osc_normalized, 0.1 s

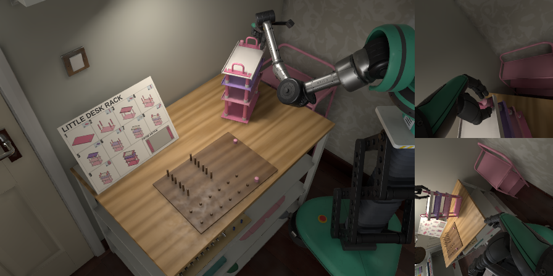R 306 -51 255, -49 86 -13, 64 26 -72, 96, tips 15 -12 123, 21 106 124, 4 106 125, -13 107 122, -28 104 102. L 503 491 286, 7 4 -100, -99 12 -7, 26, tips 15 -27 124, 24 -67 125, 6 -67 126, -10 -41 61, -22 -40 57. Base. Camera -848 728 1152, 68 0 -74, 0 -100 -1

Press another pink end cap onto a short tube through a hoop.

[0.000, 0.000, 0.000, 0.000, 0.000, 0.000, -1.00, 0.000, 0.000, 0.000, 0.000, 0.000, 0.000, 0.000, 0.000, 0.000, 0.000, 0.000, 0.000, 0.000, 0.000, 0.000, 0.006, 0.005, -0.007, -0.028, 0.000, 0.000, 0.46, 0.000, 0.000, 0.000, 0.000, 0.000, 0.000, 0.000, 0.000, 0.000, 0.000, 0.000, 0.000, -0.002, -0.001, 0.007, 0.000, 0.000, 0.000]
